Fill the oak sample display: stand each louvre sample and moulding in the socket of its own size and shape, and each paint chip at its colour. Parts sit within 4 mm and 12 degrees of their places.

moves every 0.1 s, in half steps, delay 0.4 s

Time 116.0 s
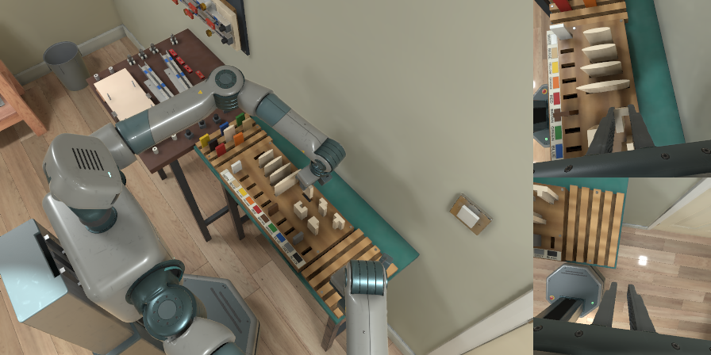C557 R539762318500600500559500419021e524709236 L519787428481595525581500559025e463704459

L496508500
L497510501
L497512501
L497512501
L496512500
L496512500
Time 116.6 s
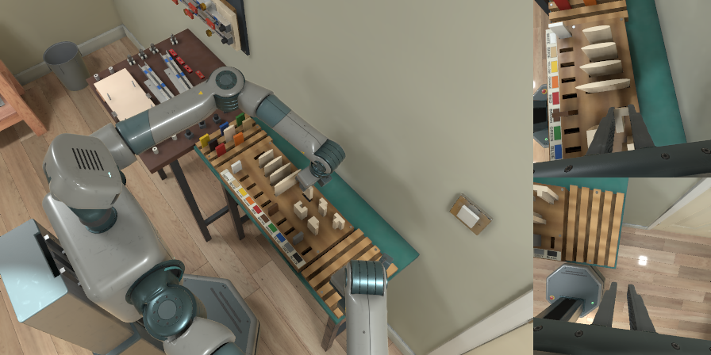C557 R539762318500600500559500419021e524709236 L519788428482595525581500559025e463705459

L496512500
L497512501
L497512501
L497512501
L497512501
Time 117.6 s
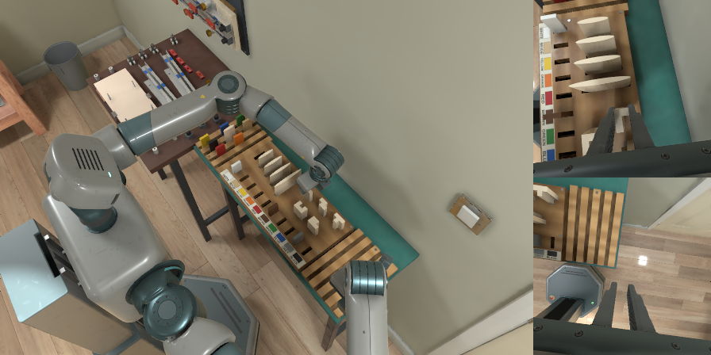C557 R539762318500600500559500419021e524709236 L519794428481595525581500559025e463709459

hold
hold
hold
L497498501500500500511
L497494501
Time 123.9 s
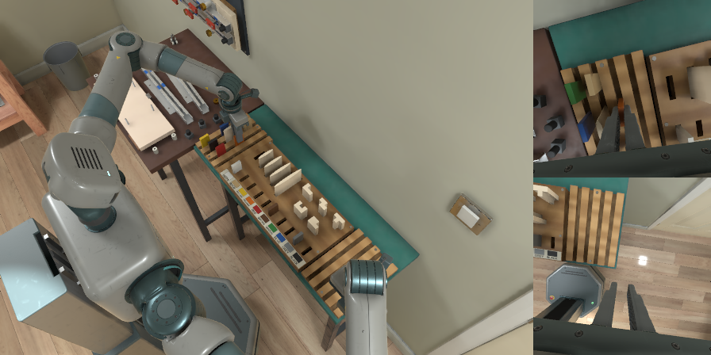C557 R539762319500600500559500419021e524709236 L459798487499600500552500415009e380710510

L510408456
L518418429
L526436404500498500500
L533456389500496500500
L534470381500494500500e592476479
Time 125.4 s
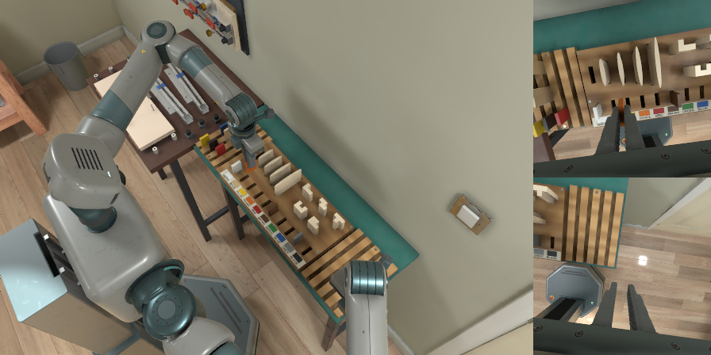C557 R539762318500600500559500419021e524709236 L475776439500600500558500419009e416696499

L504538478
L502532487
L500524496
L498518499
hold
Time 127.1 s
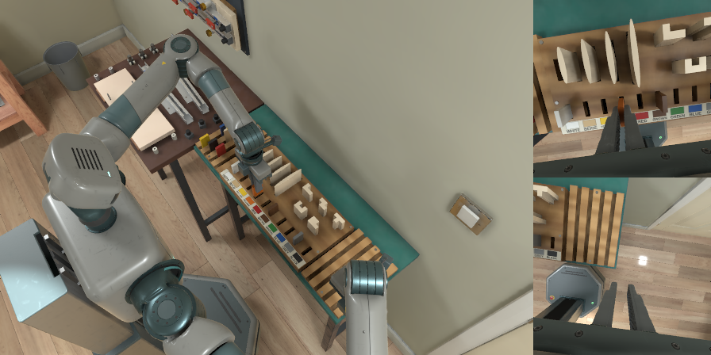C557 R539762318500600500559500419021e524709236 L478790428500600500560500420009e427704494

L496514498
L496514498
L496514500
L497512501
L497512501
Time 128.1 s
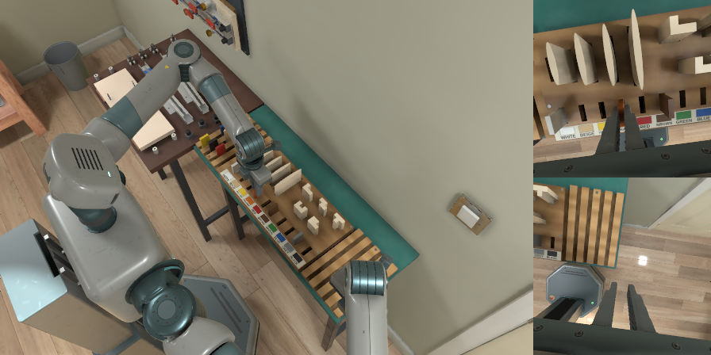C557 R539762318500600500559500419021e524709236 L478796428500600500560500420009e428709494

L497498501500500500514
L497496501
L497486501
L497472501
L494448504
L490428511e484448506
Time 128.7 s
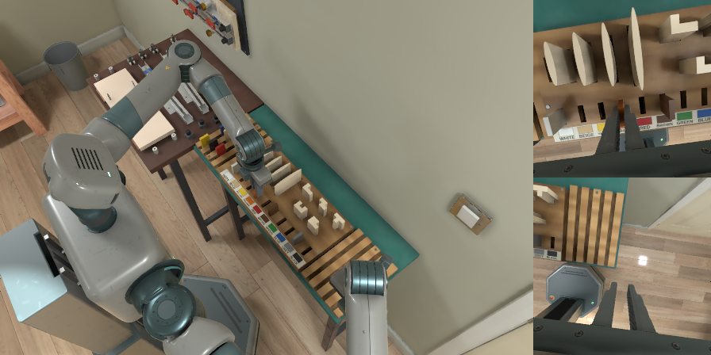C557 R539762318500600500559500419021e524709236 L478797428500600500560500420023e428709494

L474422532
L457430557
L439452582500498500500
L428472596
L425490602500498500500
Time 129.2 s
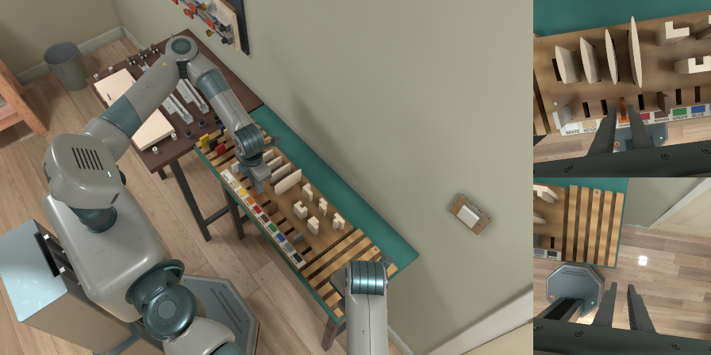C557 R539762318500600500559500419021e524709236 L477788429500600500560500420023e425701495

L426500600500498500500e376504541
L429508593
L435510586502498501500
L441512578
L446512572502498501500
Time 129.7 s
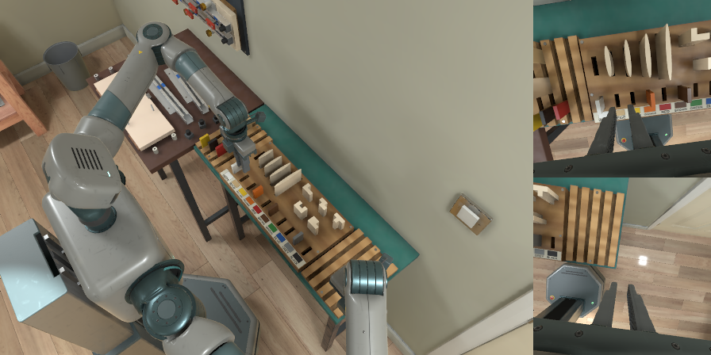C557 R539762319500600500559500419021e524709236 L464780447500600500561499420023e400699506

L451514565
L457514557
L463516549
L469518541e457508502
L476518531500498500500
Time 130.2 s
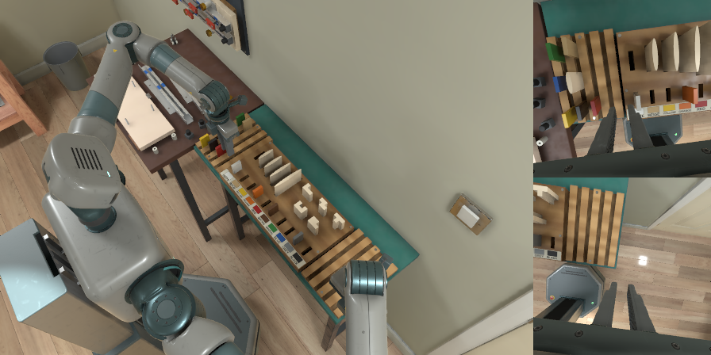C557 R539762318500600500559500419021e524709236 L451782465500600500561500421023e378702510

L483516521
L488514512
L493510506
L496506503
hold
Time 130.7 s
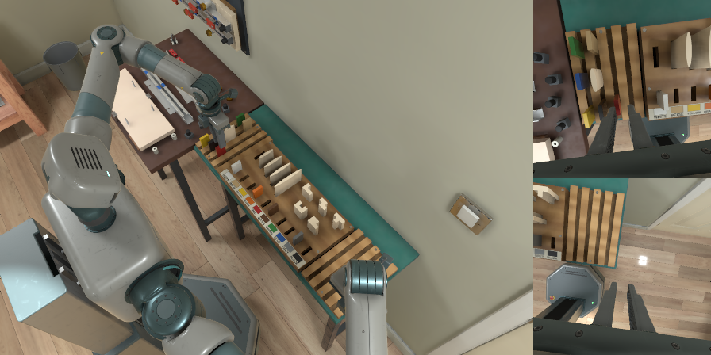C557 R539762319500600500559500419021e524708236 L444786474500600500562500422023e368704510

hold
hold
hold
hold
hold
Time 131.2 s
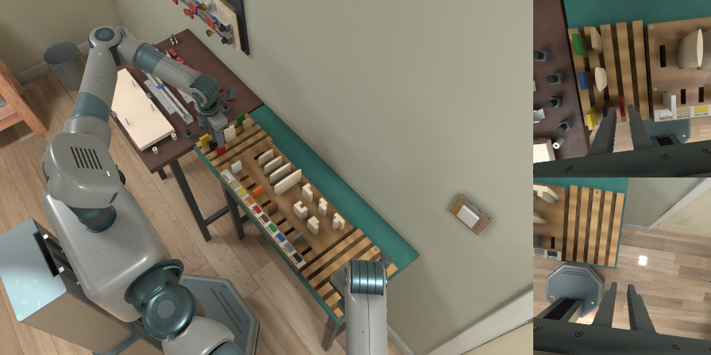C557 R539762319500600500559500419021e524708236 L443788476500600500562500422023e367705510

L499498497
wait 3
L497514501
L497528501
L497542501499500502500
L498546499
L498540499
L496532498
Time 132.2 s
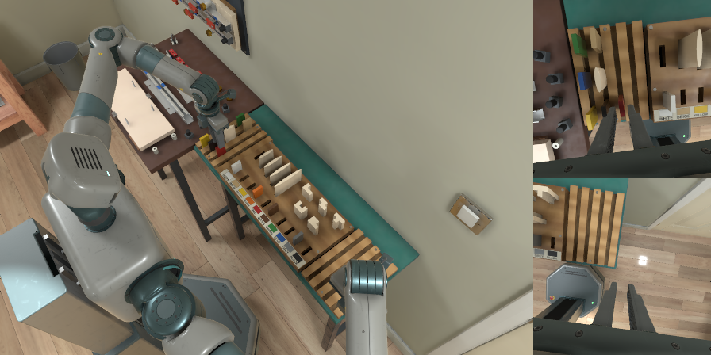C557 R539762319500600500559500419021e524708236 L443789475500600500562500422023e367706510

hold
hold
hold
hold
L498500499501500498477
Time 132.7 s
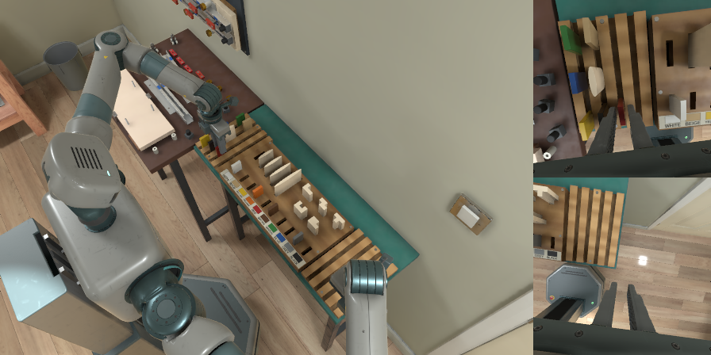C557 R539762319500600500559500419021e524708236 L443798475499600500562500422023e369710510

hold
hold
L498498499500500500500
L498492499
L498478499
L501454498e503472499
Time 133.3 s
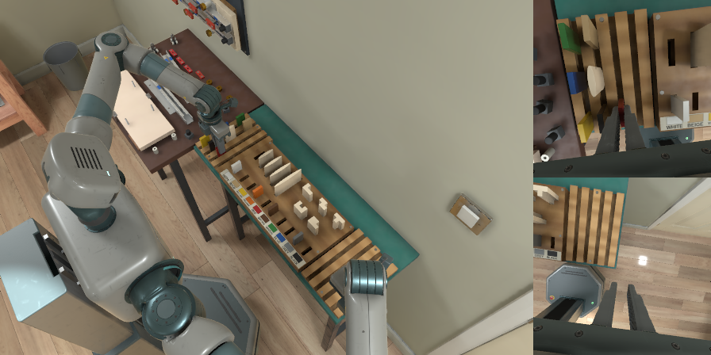C557 R539762319500600500559500419021e524708236 L443798475500600500562500422009e368710510

L503424495
L514406476
L532404451
L551416425
L566434407499502502500e615454486
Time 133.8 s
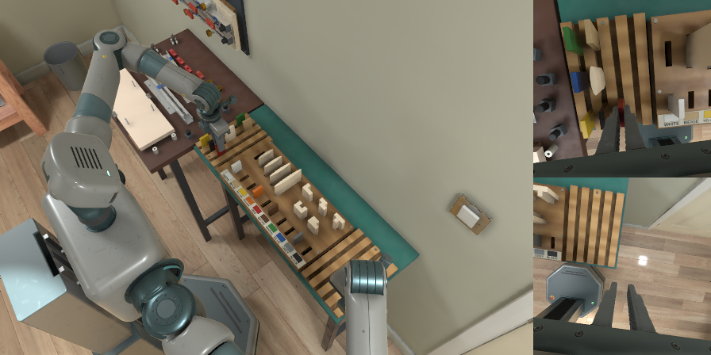C557 R539761319500600500559500419021e524708236 L443792475500600500562500422009e368706510

L572452395e630458478
L575464389500504500500e639464469
L576474388e637472463
L576482388e636480456
L574492391498502499500e630490451
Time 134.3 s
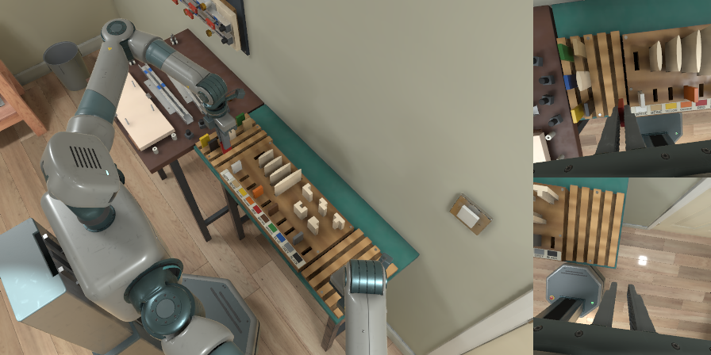C557 R539762319500600500559500419021e524708236 L455775460499600500562501421009e386696508

L571500397e624494444
L565512405498502499500e610502446
L557522417
L547532429499502497500
L538542443
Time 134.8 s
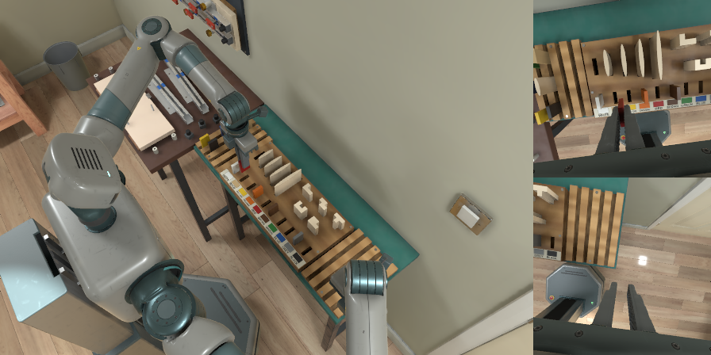C557 R539762318500600500559500419021e524709236 L472772437499600500560501420009e416692498

L527548457
L518550471
L510544483
L504538491
L500530496
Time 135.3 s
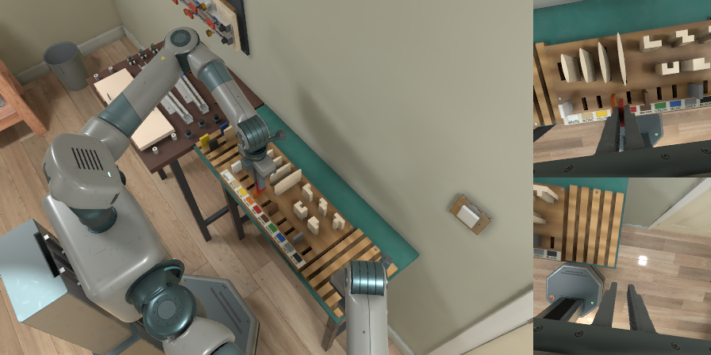C557 R539762318500600500559500419021e524709236 L483779422499600500560501420009e434696489

L499522497
hold
L497504501
hold
hold
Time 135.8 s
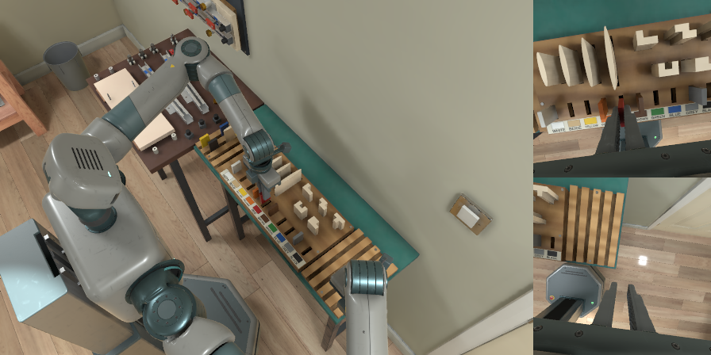C557 R539762318500600500559500419021e524709236 L485788419500600500560500420009e437702487

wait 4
L497498501
hold
hold
L497500501
L497506501
L496510500
L496512500
L496512500
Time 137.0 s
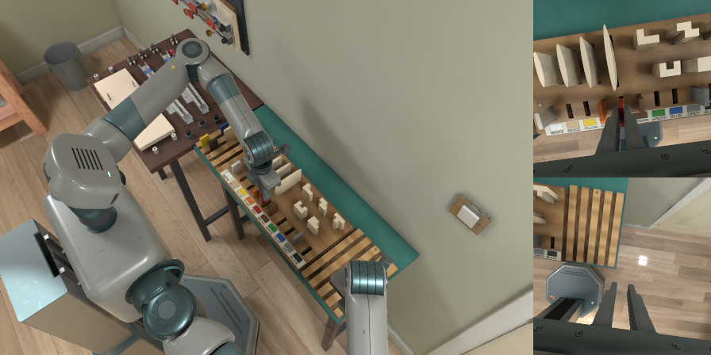C557 R539762318500600500559500419021e524709236 L485788420500600500560500420009e437702487

L497512501
L497512501
L497512501e504504497
L497514501
L497512501
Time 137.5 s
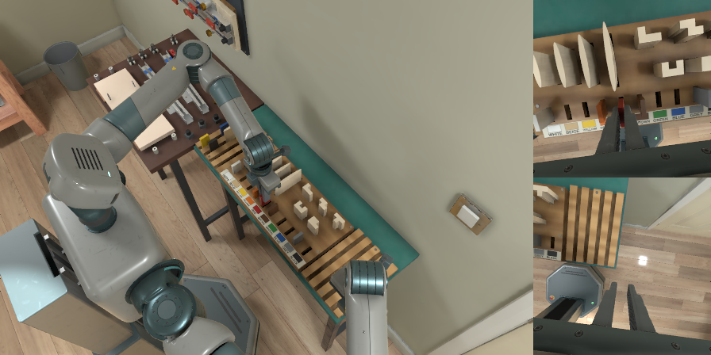C557 R539762318500600500559500419021e524709236 L484791420500600500560500420009e437704487

L497512501
L497512501
L497514501
L498514499
L496510498
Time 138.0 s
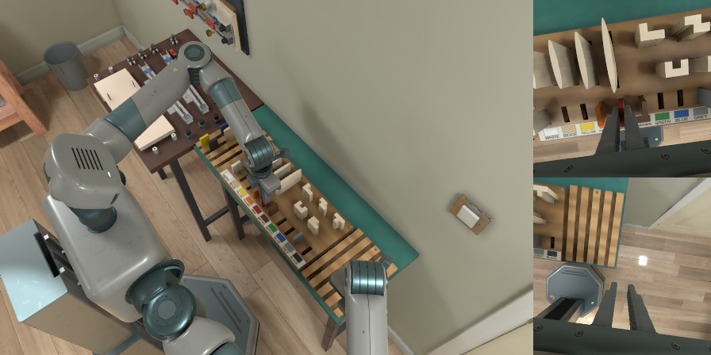C557 R539762318500600500559500419021e524709236 L484794420500600500560500420009e437705487

hold
hold
L497498501
hold
hold
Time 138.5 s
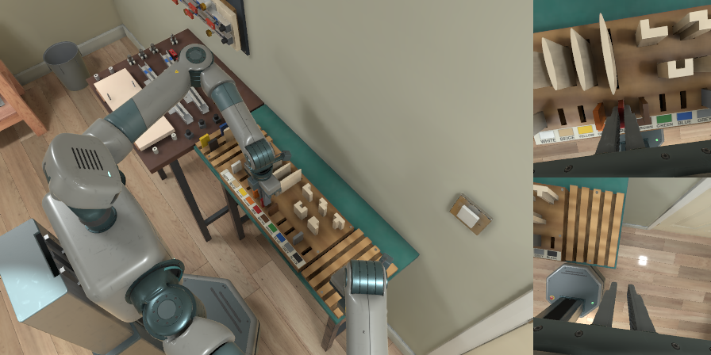C557 R539762318500600500559500419021e524709236 L484797420500600500560500420009e438707487

L497498501500500500514
L497494501
L497484501
L497470501
L493446506
L487424514
L468420540
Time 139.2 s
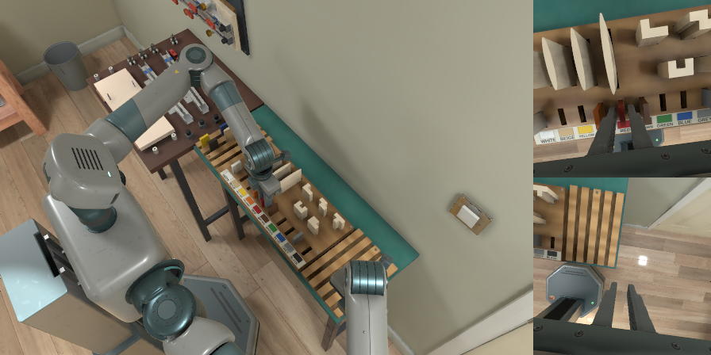C557 R539762318500600500559500419021e524709236 L484796420500600500560500420023e438707487

L446432567e422454547
L427454592e396468561
L418472603e377484568
L415490608e370500564
L414500610e367510556
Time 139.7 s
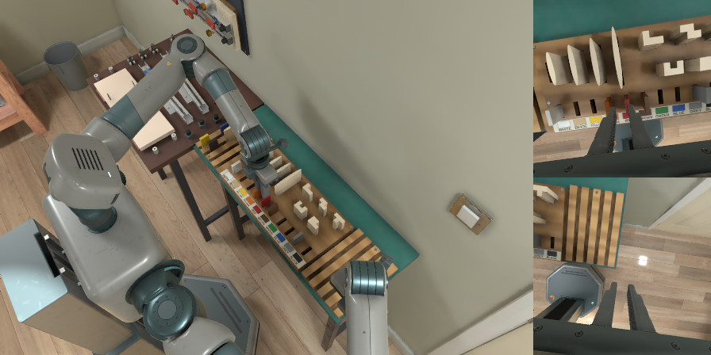C557 R539762318500600500559500419021e524709236 L480783425500600500560500420023e430698492

L415506608e367512547
L416508606e360514542
L419508601e371516529
L423510596e377518521
L432510587e386518516
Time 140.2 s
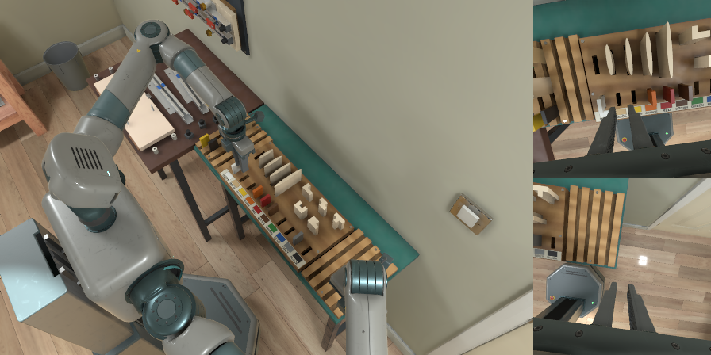C557 R539762319500600500559500419021e524709236 L462780448500600500560500420023e401697505

L438512579e398516509
L444514571
L450514563
L459514554
L464514543
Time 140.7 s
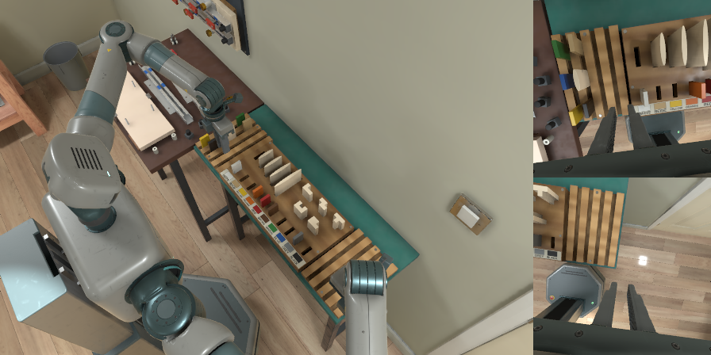C557 R539761319500600500559500419021e524708236 L447782468500600499560499420023e374701510

L471516533
L479516525
L486514515
L491510509
L496506503
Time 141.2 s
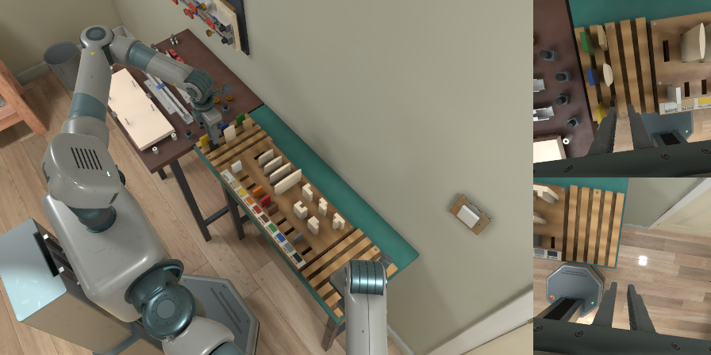C557 R539762319500600500559500419021e524709236 L438786479500600499560500420023e359704509

hold
hold
hold
hold
hold
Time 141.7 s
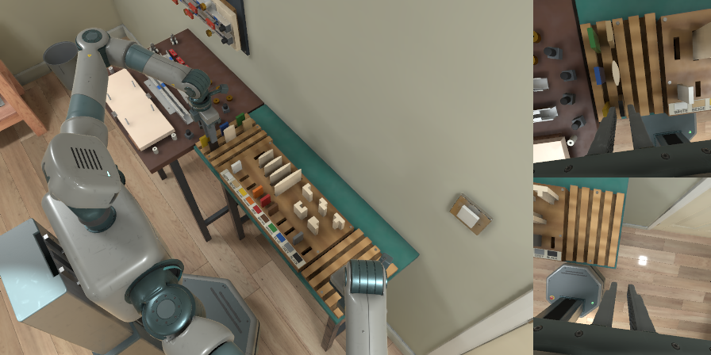C557 R539762319500600500559500419021e524709236 L436788481500600500560500420023e357705509

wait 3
L496514498
L496528500
L495542502
L496546503e508512502
L497540501
L498530499
L498516499
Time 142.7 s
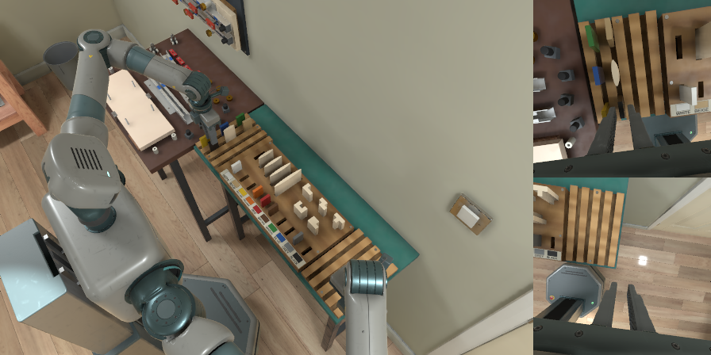C557 R539762319500600500559500419021e524709236 L436792481500600500560500420023e358707509

hold
hold
hold
L498500499500500500477
hold
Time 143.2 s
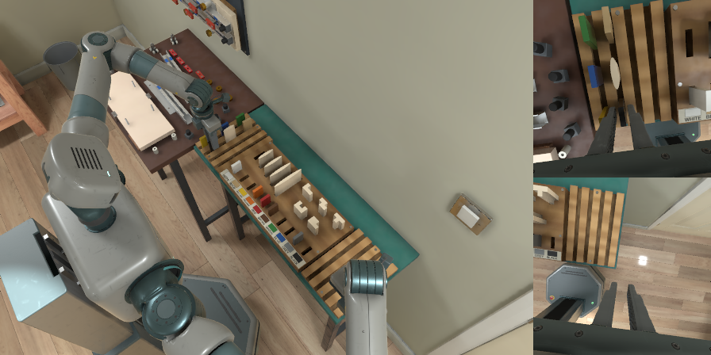C557 R539762319500600500559500419021e524709236 L436798482500600500560500420023e359709509

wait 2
L498496499
L498486499
L498470499
L500444496
L505420489
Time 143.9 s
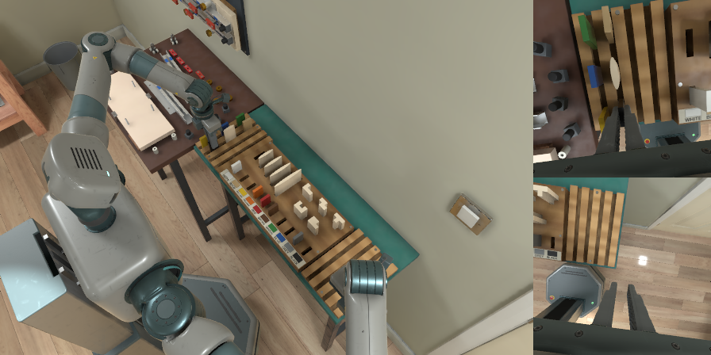C557 R539762319500600500559500419021e524709236 L436798482500600500560500420009e359709509

L519408469
L539410446e559454502
L558428421e595452501
L569446407e616458498
L573464398e631462489
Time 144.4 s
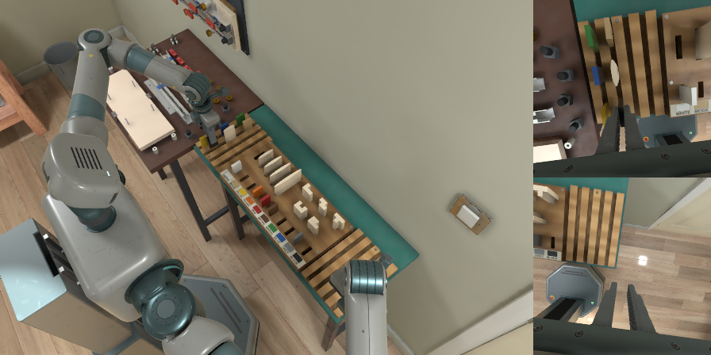C557 R539761319500600500559500419021e524709236 L437786480500600500560500420009e359704509

L575474394
L576482392
L576486392
L576490392e636482461
L576490392e633484453
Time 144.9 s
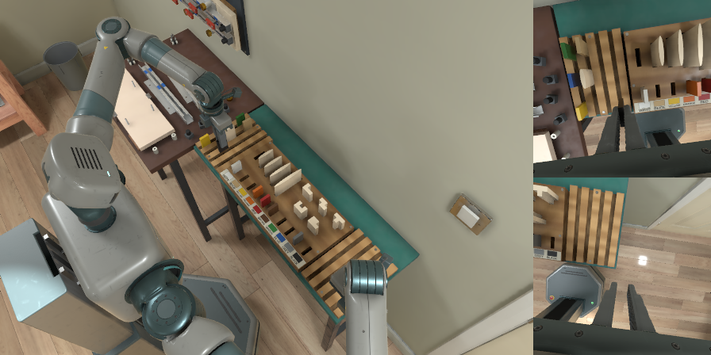C557 R539762319500600500559500419021e524709236 L452775461499600500560501420009e383695508

L576492392e630484445
L578492393e628490437
L578492393e621490431
L576490392
L575492394
